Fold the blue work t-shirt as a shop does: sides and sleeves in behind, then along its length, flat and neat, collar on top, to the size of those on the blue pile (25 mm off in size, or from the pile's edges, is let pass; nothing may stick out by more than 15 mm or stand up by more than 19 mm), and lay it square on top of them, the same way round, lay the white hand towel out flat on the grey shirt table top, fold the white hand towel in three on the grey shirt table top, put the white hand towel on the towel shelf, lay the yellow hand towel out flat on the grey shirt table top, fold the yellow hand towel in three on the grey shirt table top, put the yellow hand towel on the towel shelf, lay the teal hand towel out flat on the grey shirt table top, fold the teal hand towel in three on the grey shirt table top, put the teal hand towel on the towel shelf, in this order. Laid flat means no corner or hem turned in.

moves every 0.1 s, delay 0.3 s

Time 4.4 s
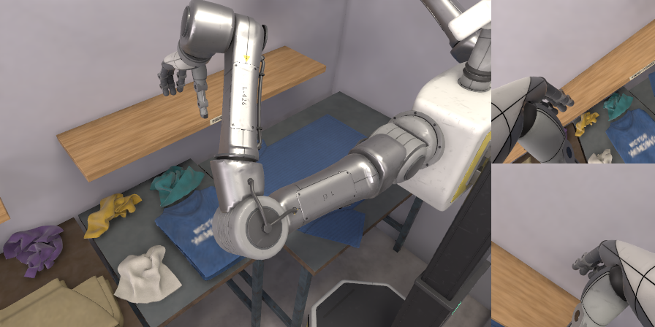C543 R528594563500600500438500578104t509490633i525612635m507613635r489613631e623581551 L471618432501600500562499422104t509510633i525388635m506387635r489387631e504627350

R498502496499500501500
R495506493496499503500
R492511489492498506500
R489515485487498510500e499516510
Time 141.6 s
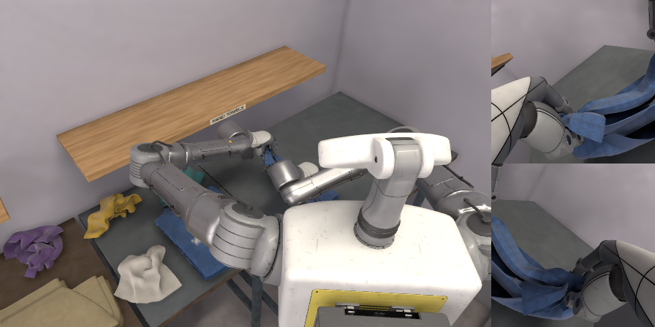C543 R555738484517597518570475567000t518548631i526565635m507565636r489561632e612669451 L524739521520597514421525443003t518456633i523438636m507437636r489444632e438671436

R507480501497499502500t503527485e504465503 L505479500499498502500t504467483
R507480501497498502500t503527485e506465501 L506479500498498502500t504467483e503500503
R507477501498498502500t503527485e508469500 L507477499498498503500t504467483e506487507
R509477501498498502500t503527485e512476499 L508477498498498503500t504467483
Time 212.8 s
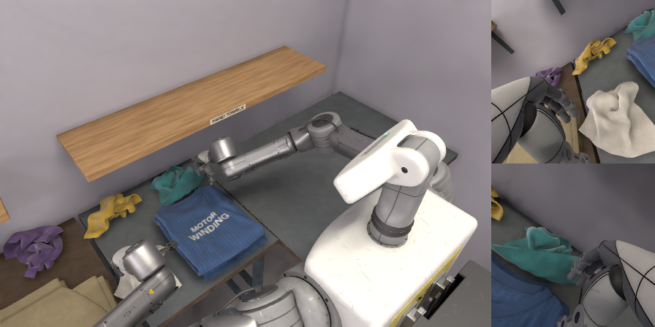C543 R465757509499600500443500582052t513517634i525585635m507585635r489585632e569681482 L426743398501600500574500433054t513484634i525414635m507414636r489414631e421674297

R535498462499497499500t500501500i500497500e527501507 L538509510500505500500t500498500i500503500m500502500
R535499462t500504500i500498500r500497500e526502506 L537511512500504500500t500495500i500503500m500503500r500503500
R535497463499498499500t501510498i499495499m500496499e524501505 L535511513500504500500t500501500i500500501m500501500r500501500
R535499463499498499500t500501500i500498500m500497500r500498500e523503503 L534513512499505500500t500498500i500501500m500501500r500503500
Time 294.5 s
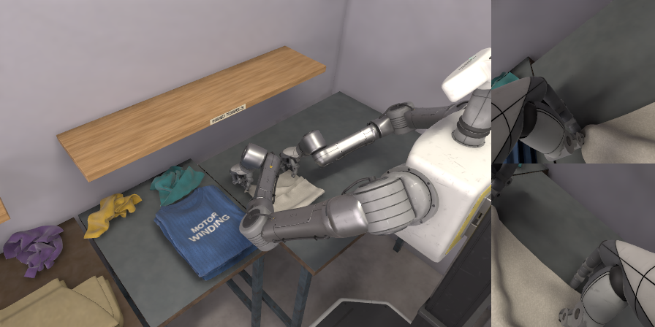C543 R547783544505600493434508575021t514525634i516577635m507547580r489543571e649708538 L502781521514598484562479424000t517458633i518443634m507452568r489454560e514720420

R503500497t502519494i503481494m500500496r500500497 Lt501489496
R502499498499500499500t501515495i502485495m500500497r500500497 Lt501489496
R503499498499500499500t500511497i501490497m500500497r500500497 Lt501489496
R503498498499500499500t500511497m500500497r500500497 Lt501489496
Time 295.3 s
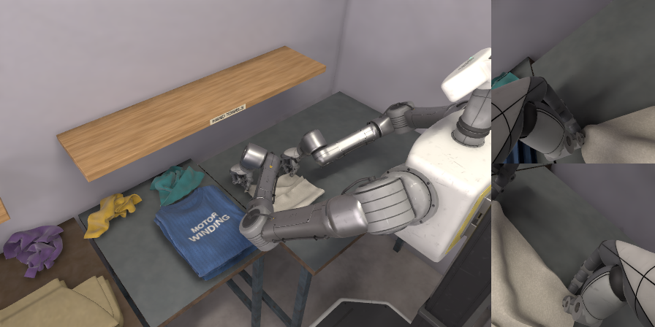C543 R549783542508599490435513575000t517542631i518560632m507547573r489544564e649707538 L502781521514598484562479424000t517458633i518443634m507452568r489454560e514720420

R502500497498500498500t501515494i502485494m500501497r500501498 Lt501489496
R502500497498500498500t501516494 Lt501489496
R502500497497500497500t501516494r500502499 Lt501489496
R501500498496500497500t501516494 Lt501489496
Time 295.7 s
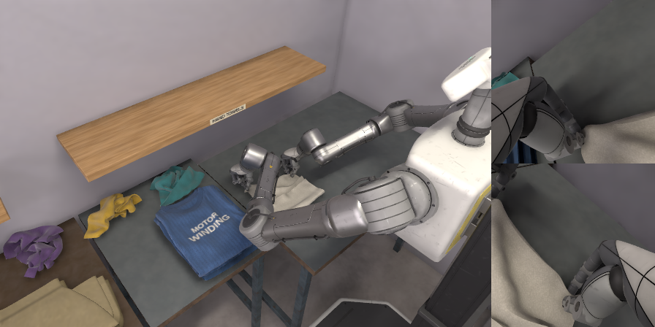C543 R550783541510599487435517574000t517542632i518560633m507548569r489545561e648706539 L502781521514598484562479424000t517458633i518443634m507452568r489454560e514720420

R501500498496500496500t501516494 Lt501489496
R501500498497500497500t501516494 Lt501489496
R502500498498500497500t501516494 Lt501489496
Rt501517494i503484494 Lt501489496
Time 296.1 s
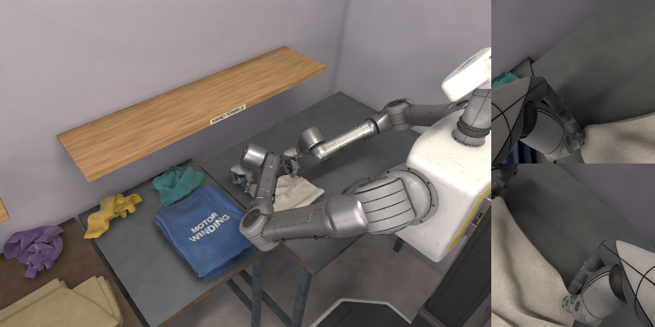C543 R550783541515597482436523573000t517542632i518560633m507549568r489547560e646704540 L502781521514598484562479424000t517458633i518443634m507452568r489454560e514720420

Rt501517494 Lt501489496
R501497499t501517494 Lt501489496
R501495500t501518493i502483493 Lt501489496
R499493501t501518493 Lt501489496
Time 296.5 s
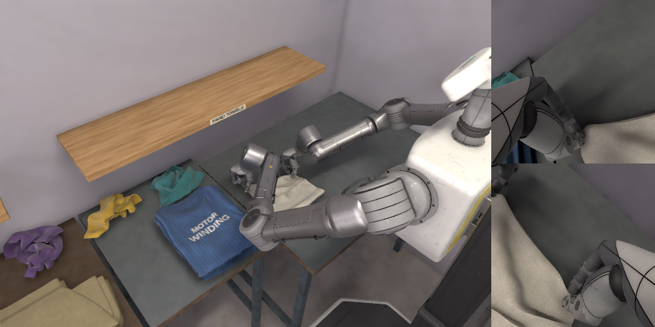C543 R550783540517597481436526573000t517543633i519560634m507549568r489547560e645704540 L502781521514598484562479424000t517458633i518443634m507452568r489454560e514720420

R498493502t501518493i502482493 Lt501489496
R499495502t502518493 Lt501489496
Rt501519492 Lt501489496
Rt502520492i504482492 Lt501489496
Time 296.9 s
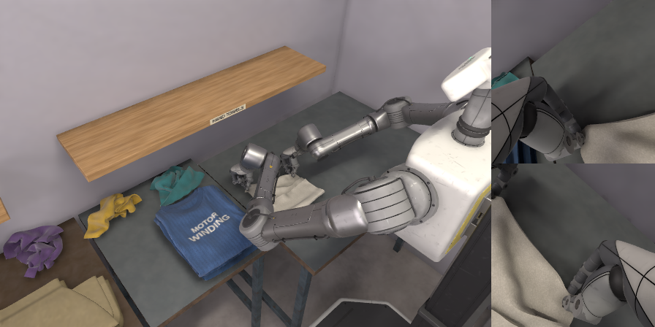C543 R550781541517597480436526573000t517543633i518560634m507548568r489547560e645703540 L502781521514598484562479424000t517458633i518443634m507452568r489454560e514720420

Rt502520492 Lt501489496
Rt502519493 Lt501489496
Rt501518493 Lt501489496
Rt501517493i494483492 Lt501489496
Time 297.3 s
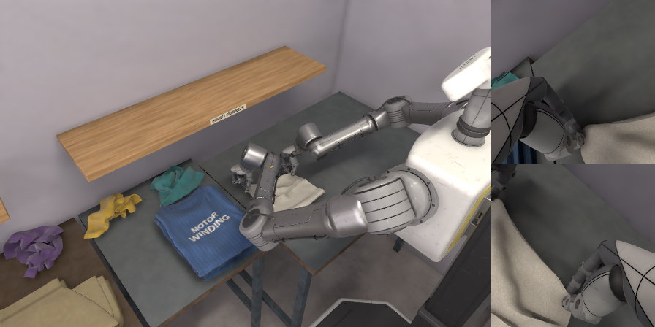C543 R550781541517597480437526573000t518544633i526559635m507548568r489547560e645703540 L502781521514598484562479424000t517458633i518443634m507452568r489454560e514720420

Rt502517493 Lt501489496
R500499499t501517493 Lt501489496
R499498501t501518493i501481492 Lt501489496
R498497503500500501500t502518493 Lt501489496
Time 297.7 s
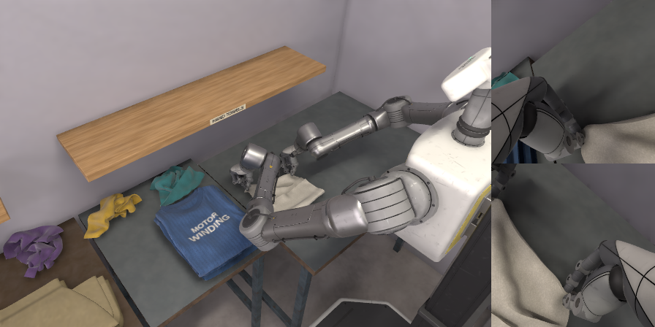C543 R550781541517597480437526573000t518545633i520560635m507548568r489547560e645703540 L502781521514598484562479424000t517458633i518443634m507452568r489454560e514720420

R497495505t502518492 Lt501489496
R497495506501500501500t502519492i504481491 Lt501489496
R496495508t502519492 Lt501489496
R496496508501500501500t502519492 Lt501489496
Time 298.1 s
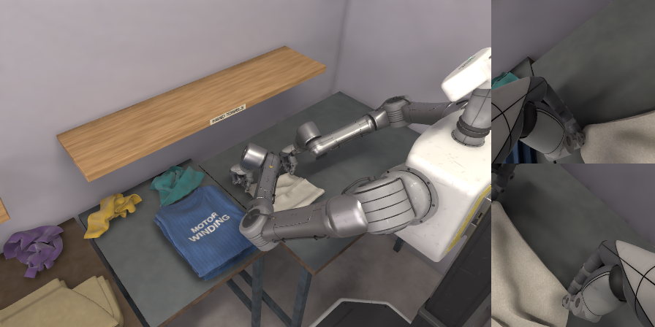C543 R549780542516597480436526573000t518544633i518559635m507548568r489547560e645702541 L502781521514598484562479424000t517458633i518443634m507452568r489454560e514720420

R495496509502500501500t502519492 Lt501489496
R495497509502500501500t502519492 Lt501489496
R494499508t502519492 Lt501489496
R495500508501500501500t502519492 Lt501489496
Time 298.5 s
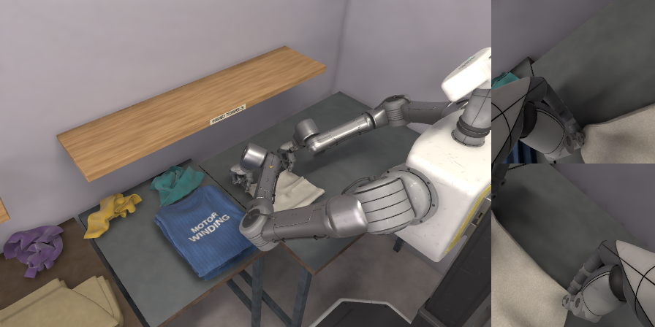C543 R547779546515597482436524573000t518544633i518559634m507548568r489547560e644701541 L502781521514598484562479424000t517458633i518443634m507452568r489454560e514720420

R495501508t502519492 Lt501489496
R495501508t502519492 Lt501489496
R495501507t502519492e491498499 Lt501489496
R496501507501500501500t502519492e492498499 Lt501489496
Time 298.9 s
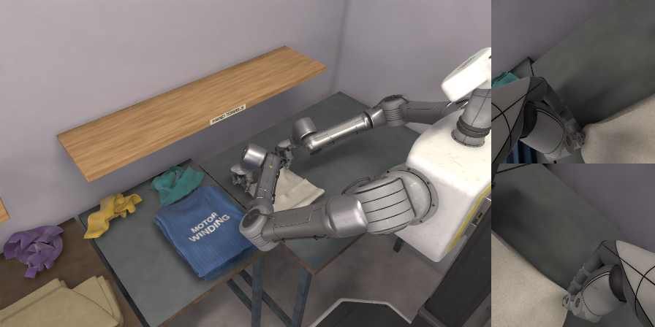C543 R544779550514598483436522573000t518544633i518559634m507548568r489547560e641701540 L502781521514598484562479424000t517458633i518443634m507452568r489454560e514720420

R497501505t502519492e494499499 Lt501489496
R498500503t502519492 Lt501489496
R499500501t502519492 Lt501489496
Rt502519492 Lt501489496
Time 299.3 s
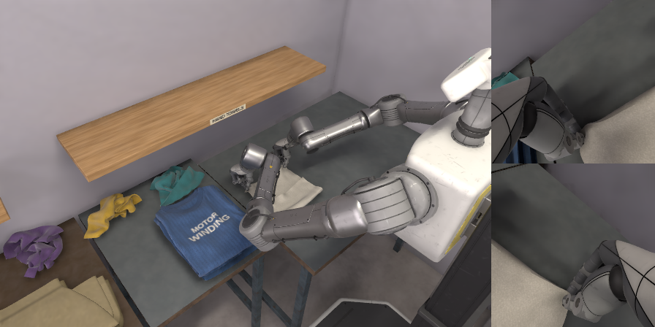C543 R542780553514598484436521573000t518544633i518559634m507548568r489547560e639700540 L502781521514598484562479424000t517458633i518443634m507452568r489454560e514720420

Rt502519492 Lt501489496
Rt502519492 Lt501489496
R501497499t502519492 L501497498t501489496
R502494498501500501500t502519492 L503494497501500501500t501489496
R503492496502500502500t502519492 L504491496t501489496
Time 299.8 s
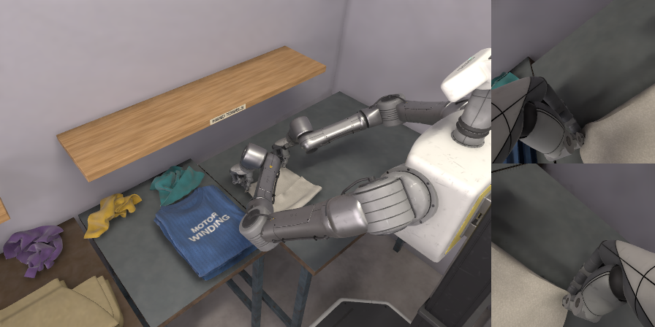C543 R542780554514598484435521573000t518544633i518559634m507548568r489547560e639700540 L502781521514598484562479424000t517458633i518443634m507452568r489454560e514720420

R504490495502500502500t502519492 L505489495502500502500t501489496
R505489494502500502500t502519492 L504488494502500502500t501489496
R506489493502500502500t502519492 L505487492503500502500t501489496
R507489491503500502500t502519492 L506486490503500502500t501489497
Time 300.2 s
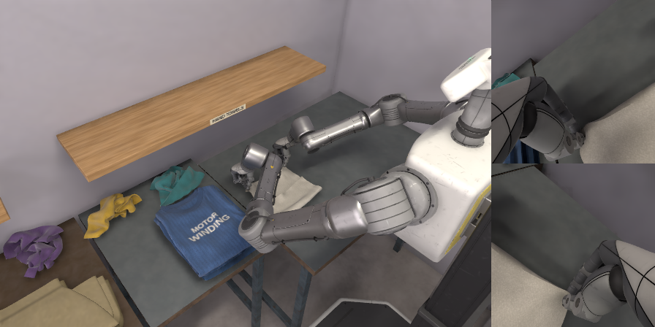C543 R542778553512598486435518574000t518544633i518559634m507548568r489547560e641700541 L503778520512598486562481424000t517458633i518443634m507452568r489454560e513720418

R508488490503500503500t502519492 L509486489503500503500t501489497
R509487489503500503500t502519492 L510485488503500503500t501489496
R512486489503500503500t502519492 L511485487503500503500t501489496i502512496
R513487488504500503500t502519492 L512485486503500503500t501489496
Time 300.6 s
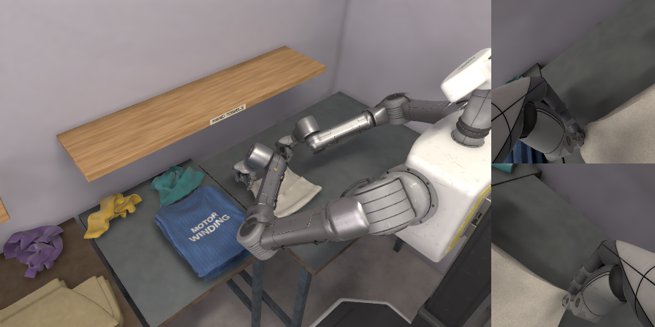C543 R545773550508599490435513574000t518544633i518559634m507548568r489547560e646700542 L505773517509599490563487424000t517457634i518442635m507452568r489454560e512722412

R513488486504500503500t502519492 L514487484504500503500t501488496
R513489484504500503500t502519492e512501501 L515488483504500503500t501490497e499504484
R514490483503500503500t502519492e513501501 L516490482504500503500t501489497
R515493482504500503500t502519492e513504499 L517493482504500503500t499502501i499499501m500501512r500503511
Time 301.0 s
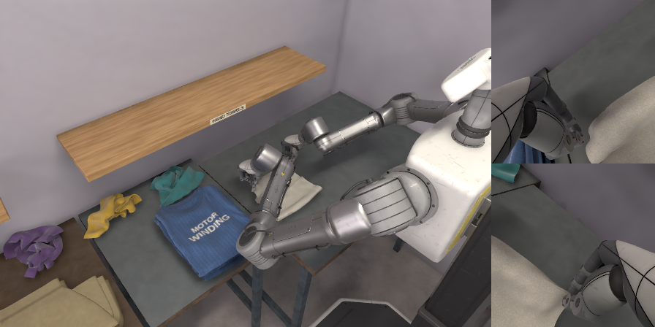C543 R549768545503600495434506575000t518544633i518559634m507548568r489547560e652701543 L509767512504600496564494423000t518456633i519445634m507452568r489454560e512724405

R514496481504500504500t502519492e513507497 L517496482503500503500t500499501i499501501
R514499482504500504500t502519492 L517498482503500504500t500498500i500502500
R515501483504500503500t502519492 L518500482504500504500t501490497i502509496m499500500r500499500
R516503483504500503500t502519492 L518503482504500503500t502485495i503515494m500500496r500500497
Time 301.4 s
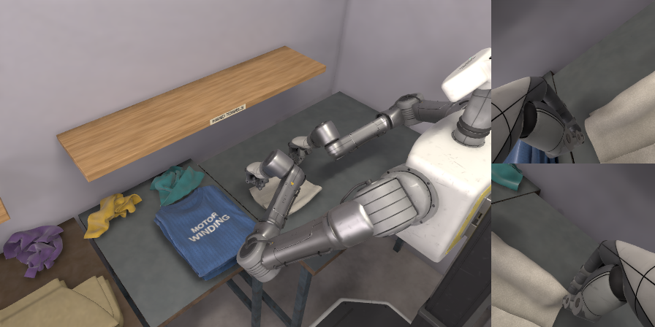C543 R554765538498600501434498575000t518544633i518559634m507548568r489547560e658703543 L516764505500600501564501423000t517457634i518443636m507453578r489457569e512727398

R515506483504500503500t502519492 L517505483504500503500t501485494r500500497
R514509484504500503500t502519492 L516508484504501504500t502486495m500500497r500500497
R512509484503500504500t502519492 L514509486504501503500t501486495m500500497r500500497
R511510486503500504500t502519492e509511493 L513511487503500503500t501486495m500500497r500500497e507507485
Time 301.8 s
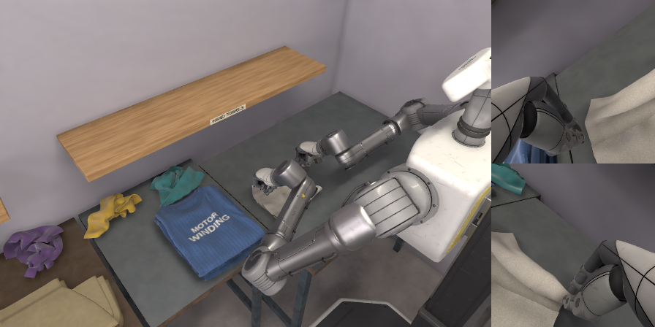C543 R560766532493600507435491575000t518544633i518559634m507548568r489547560e664707540 L523765498494600507564509423000t518455634i519444636m507453576r489457568e516731390

R510511488503500503500t502519492 L512512487503500503500t501486495m500500497r500499497
R509511491504500502500t502519492 L511513488503500503500t501486495m500500497r500499497
R508511492503500502500t502519492 L508512490503500502500t501486495m500500497r500499497
R507510492503500503500t502519492 L507511492503500502500t501486495m500499497
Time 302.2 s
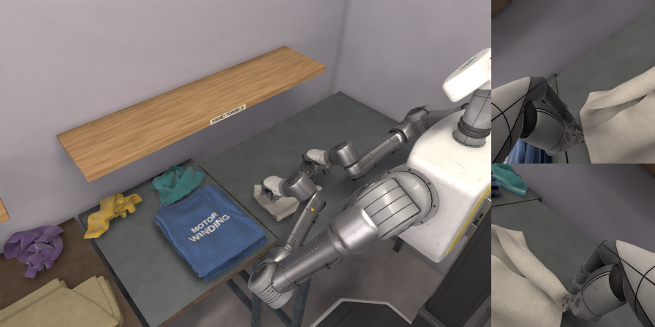C543 R565770527488599512435484574000t518544633i518559634m507548568r489547560e669712537 L528769493490599512563516424000t518455634i519444636m507453572r489456564e520734383

R506509493503500503500t502519492 L506510493503500502500t501486495r500499498
R504507494t502519492 L505509494502500502500t501486495m500499499r500499499
R504507496502500501500t502519492 L503508495502500502500t501486495r500498499
R503505498501500501500t502519492 L502506497t501486495
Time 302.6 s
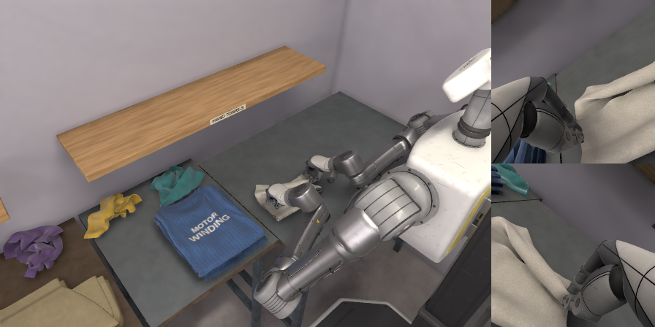C543 R567775524485598516436478574000t518544633i518559634m507548568r489547560e671716533 L530774489487598516562521424000t518455634i519444636m507452568r489455561e524737378

Rt502519492 Lt501486495
Rt502519492 L501501499t501486495
Rt502519492 Lt501486495
Rt502519492 Lt501486495
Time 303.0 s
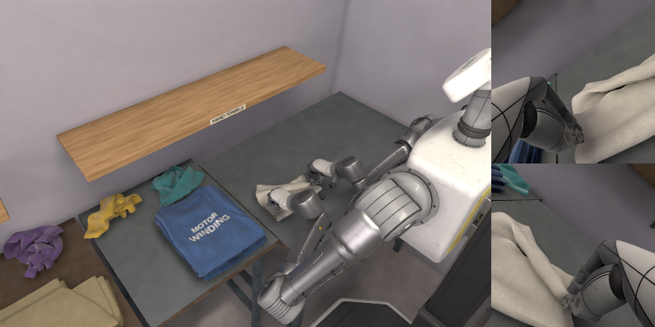C543 R568777523484597517436476573000t518544633i518559634m507548568r489547560e673718532 L531777488485597518562523425000t518455634i519444636m507452568r489453560e525738376

Rt502519492 L500497500t501487495i501513494r500501501
Rt502519492 L499493502500502499500t500494497i500507497m500501504r500502504
Rt502519492 L496487505498504498500t499501499i499499499m500500508r500503508e485491508
Rt502519492 L492480508496507498500t499507500i499493500m500501510r500500507e477485512
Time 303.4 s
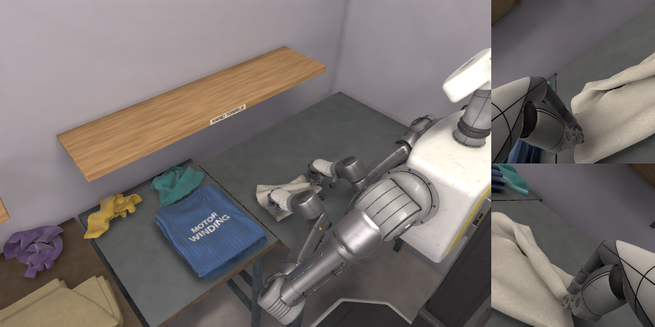C543 R568777523484597517436476573000t518544633i518559634m507548568r489547560e673718532 L531777488485597518562523425000t518455634i519444636m507452568r489453560e525738376

Rt502519492 L490477513495509497500t499504500i499496500m500501508r500501506e473481516
Rt502519492 L489481516494511496500t499505501i499494501m500501504r500501504e472479518
Rt502519492 L489487519494512496500t499503500e473478520
Rt502519492 L489494520494512497500t499506500i499494500e476479521
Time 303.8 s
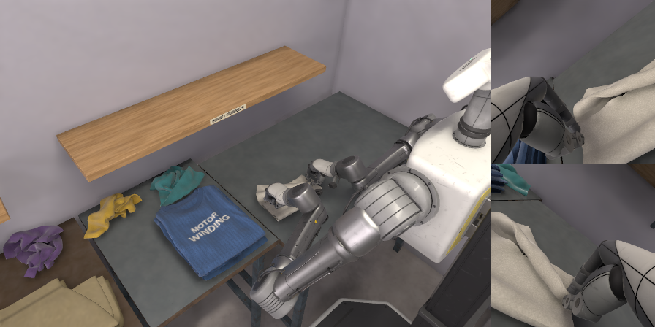C543 R568777523484597517436476573000t518544633i518559634m507548568r489547560e673718532 L529770492489598515555518419000t517460634i518439635m507453579r489455569e518733380

Rt502519492 L490498521495512498500t500502500i500498500e479479522
Rt502519492 L490499521495513498500t499504500i499495500e481479522
Rt502519492 L489499522495513498500t500502500i500497500
Rt502519492 L489500525494513498500t499505500i499495500
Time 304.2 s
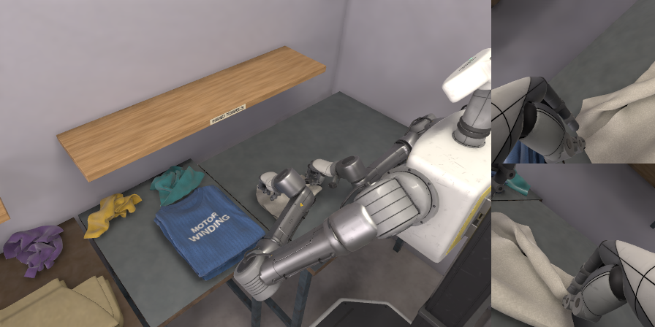C543 R568777523484597517436476573000t518544633i518559634m507548568r489547560e673718532 L524768500495600507541509409005t516465634i517434635m507453580r489456571e508724389

Rt502519492 L491500527494513498500t500502500i500498500
Rt502519492 L493500527495513498500t499504500i499496500
Rt502519492 L494500526495512498500t500502500i500498500
Rt502519492 L494501525496511498500t499505500i500495500
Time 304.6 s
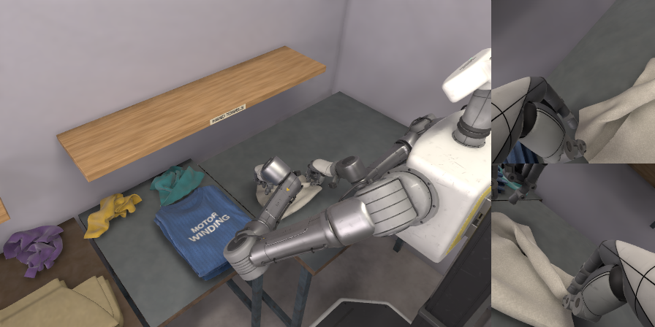C543 R568777523484597517436476573000t518544633i518559634m507548568r489547560e673718532 L520768510499600499523499403011t515469634i516430635m507453580r489456571e502715400

Rt502519492 L495500521497509499500t500502500i500498500
Rt502519492 L497500515498506499500t499504500i499495500
Rt502519492 L499499508499504500500t499506500i500493500
Rt502519492 L500499503t499509500i500490500
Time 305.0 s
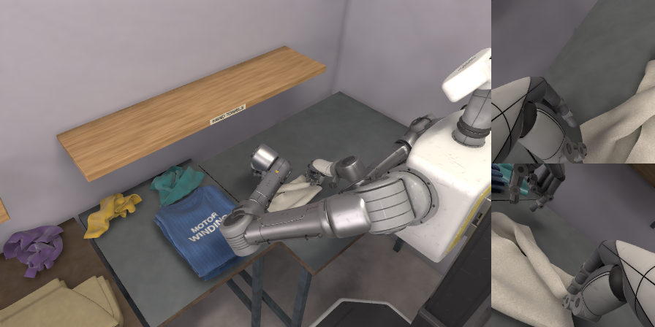C543 R568777523484597517436476573000t518544633i518559634m507548568r489547560e673718532 L518769520500600493507493401017t515473634i517426635m507453580r489456571e500708412

Rt502519492 L501499500500500500500t498511500i500490500
Rt502519492 Lt498511500i500490500
Rt502519492 Lt498511500i500490500
Rt502519492 Lt498511500i500489500
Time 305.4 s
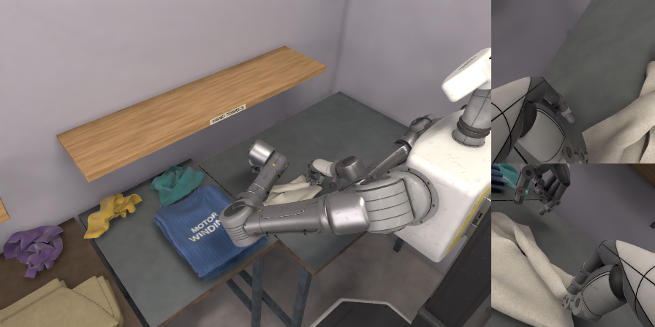C543 R568777523484597517436476573000t518544633i518559634m507548568r489547560e673718532 L518769522500600491504491400031t513482634i516416636m507453580r489456571e500707415

Rt502519492 Lt498510500i500490500
Rt502519492 Li501493500m500500503
Rt502519492 Lt499506500i503493500m499497519r500502510
Rt502519492 L500499499t499508500i506492500m498483540r499493537
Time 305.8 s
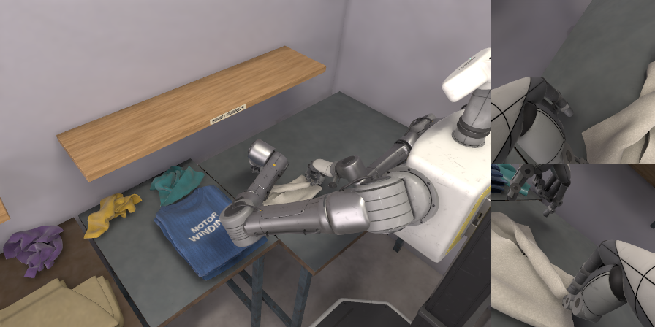C543 R568777523484597517436476573000t518544633i518559634m507548568r489547560e673718532 L518769522501600491504491400053t511496634i516402636m507453580r489456571e500707415

Rt502519492 Lt499510499i507493500m499450548r498464555
Rt502519492 Li505494499m501440531r500435544
Rt502519492 Lm502456511r500442519
Rt502519492 Lm501480500r501472503
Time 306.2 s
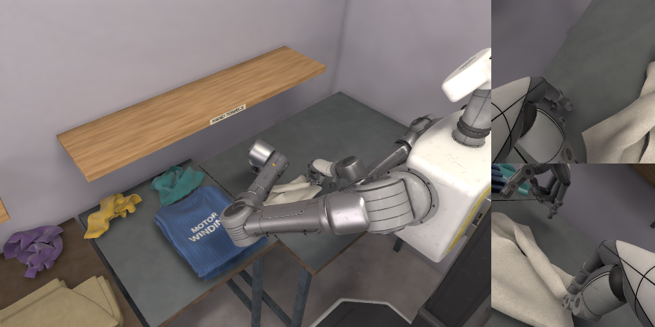C543 R568777523484597517436476573000t518544633i518559634m507548568r489547560e673718532 L518769522501600491504491400079t509507634i522391636m505433625r488447613e500707415

Rt502519492 Li500499500r500488498
Rt502519492 Lt500498501i500502501m500501500r500497499
Rt502519492 L502500500m500502500
Rt502519492 L503501501i500501500
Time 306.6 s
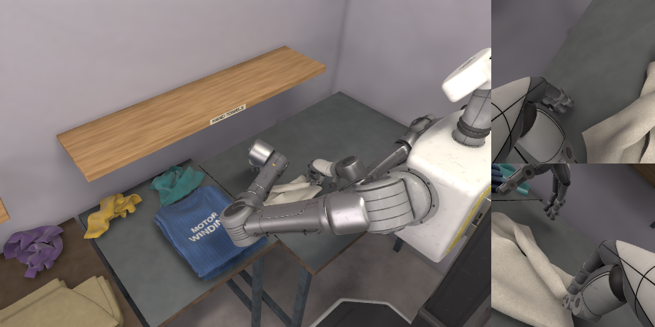C543 R568777523484597517436476573000t518544633i518559634m507548568r489547560e673718532 L518769522501600491504491400104t509510633i525388635m506388635r489391632e500707415

Rt502519492 L504503502500501500500t500497500i500503500m500504500r500503500
Rt502519492 L504507502t501495500i500503500m500506500r500505500
Rt502519492 L504510502501502500500t501492500i501503499m500509500r500508500
Rt502519492 L504511502t501491500i501503498m500510500r500509500
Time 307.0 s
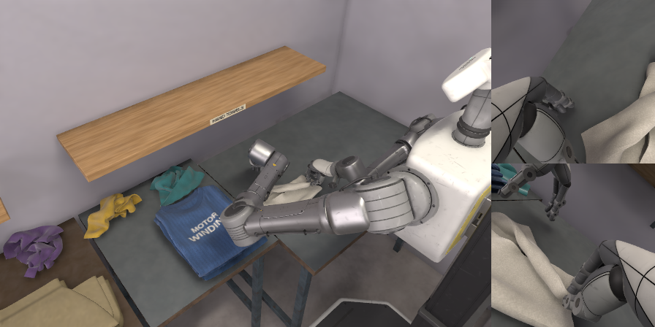C543 R568777523484597517436476573000t518544633i518559634m507548568r489547560e673718532 L518770523501600491504491400098t509507634i524394637m506391635r489390632e500707415

Rt502519492 L504511501501501500500t502490500m500510500r500510500
Rt502519492 L504512500501501500500t502490500i500505499m500510500r500510500
Rt502519492 L503513499t502490500i500507500m500510500r500510500
Rt502519492 L501512499t502491500i500510500m500505500r500510500
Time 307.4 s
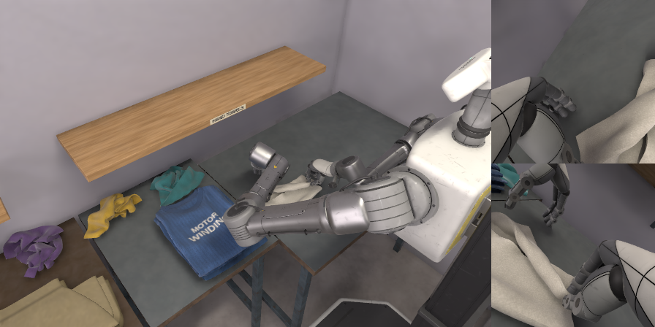C543 R568777523484597517436476573000t518544633i518559634m507548568r489547560e673718532 L520774524501600492502492400078t511496634i525400636m506403635r489401632e502709416

Rt502519492 L500512499t501497500i500510500m500505500r500505500
Rt502519492 L500512499t500497500i500510500m500505500r500505500e503502503
Rt502519492 L501510499t500497500i500505500m500505500
Rt502519492 L500506500i500505500m500504500r500504500
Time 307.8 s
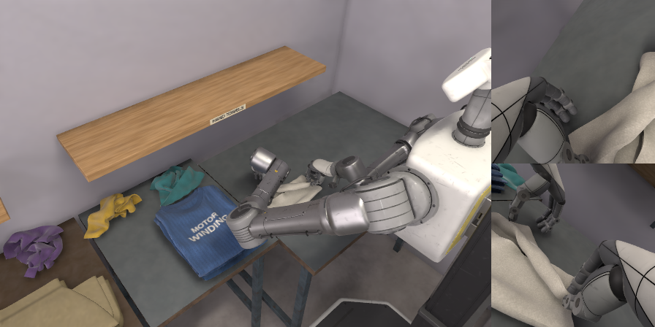C543 R568777523484597517436476573000t518544633i518559634m507548568r489547560e673718532 L520780524501600492501492400057t513485634i525411635m506412635r489413632e505712416

Rt502519492 L501503499t501496500i500504500m500503500r500503500
Rt502519492 Lt500499500i500501500m500501500r500504500
Rt502519492 L501502496499501500500t500493499i500505499m500502499r500506500
Rt502519492 L501501496t501488498i499508499m500504499
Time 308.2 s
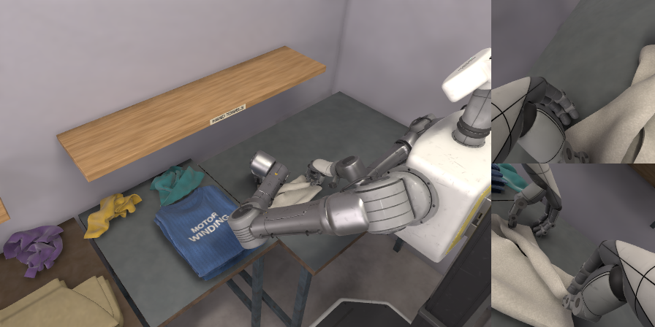C543 R568777523484597517436476573000t518544633i518559634m507548568r489547560e673718532 L520783525501600493501493400048t513482634i525417635m506418635r489418632e505712417

Rt502519492 L501501495t501484497i499511498m500505499r500503500
Rt502519492 L501501496498500501500t501484496i499511498m500506499r500503500
Rt502519492 L501500496t500488498i500509499m500506500r500504500
Rt502519492 L501500497t500491499i500506500m500506500r500505500
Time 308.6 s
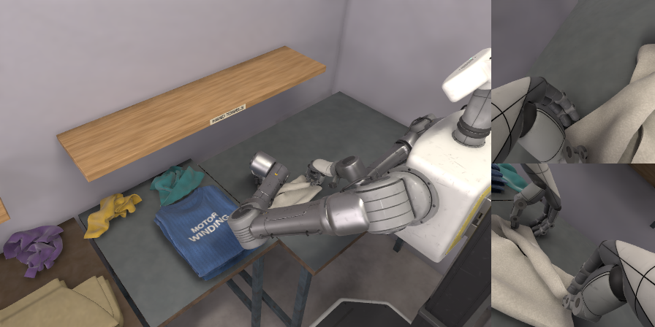C543 R568777523484597517436476573000t518544633i518559634m507548568r489547560e673718532 L521783524501600492500492400031t515470632i524425634m506422634r489423632e505712416

Rt502519492 L500500496499500500500t499493499i500505500m500507500r500505500
Rt502519492 L500500496498500499500t499493498i500505499m500508499r500505500
Rt502519492 L500500496t499494498i500505499m500507499r500505500
Rt502519492 L500500497498500500500t499495499i500505499m500505499r500504500
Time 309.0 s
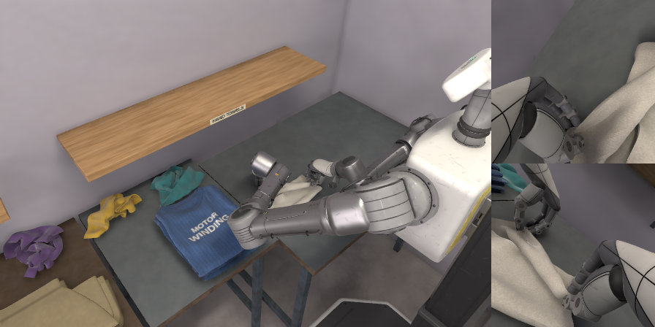C543 R568777523484597517436476573000t518544633i518559634m507548568r489547560e673718532 L521783523500600491500491400012t517459631i524434633m506428634r489429632e505712416

Rt502519492 L500500497t499495499i499506499m500504500r500503500
Rt502519492 L499499498498500500500t499494499r500503500
Rt502519492 L499499497498500500500t500493498i499507498m500504499r500503500
Rt502519492 L500500497498500500500t500492498i499508498m500505499r500503500
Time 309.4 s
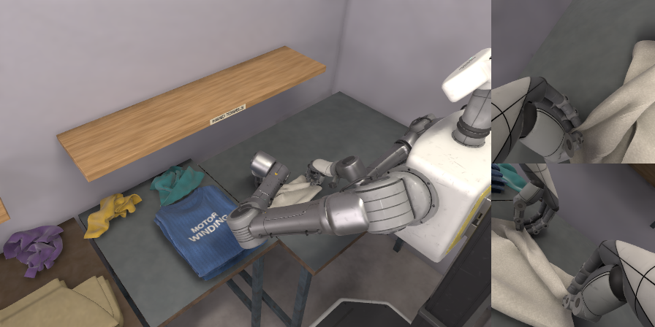C543 R568777523484597517436476573000t518544633i518559634m507548568r489547560e673718532 L521783522500599488500488401005t518456630i524436634m506434634r489435632e504711417

Rt502519492 L501500497497500500500t500492497
Rt502519492 L501500497497500500500t500491497i499508498m500505499r500502500
Rt502519492 L500500497497500500500t500491497r500502500
Rt502519492 L500500496496500500500t500490497i499508498m500505499
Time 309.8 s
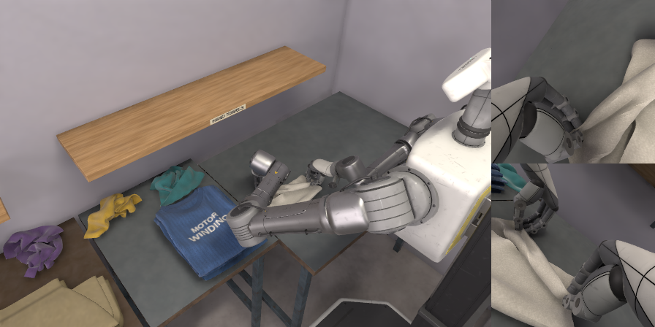C543 R568777523484597517436476573000t518544633i518559634m507548568r489547560e673718532 L521783521501599485500485401003t518456631i524438634m506435635r489438632e504710418

Rt502519492 L500501496495500500500t500490496m500506498r500502500
Rt502519492 L501501497494500500500t500489496i499509497
Rt502519492 L501501497t500489496m499506498r500502500
Rt502519492 L500501496498500500500t500489496
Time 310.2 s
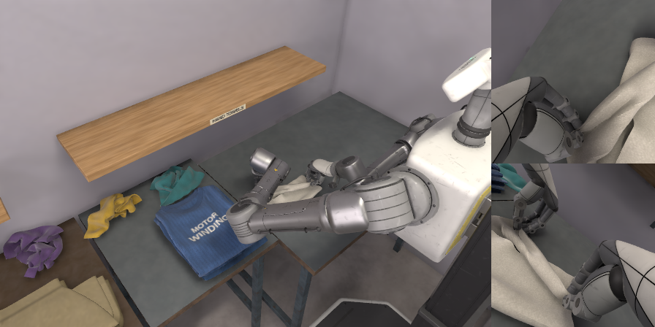C543 R568777523484597517436476573000t518544633i518559634m507548568r489547560e673718532 L521783520501598480500480402002t518456632i524439634m507436635r489440632e504709419

Rt502519492 Lt500488496m500506498
Rt502519492 Lt500488496m500506498
Rt502519492 L500499498t501488496i499509497
Rt502519492 L500496499t501488496m500507498
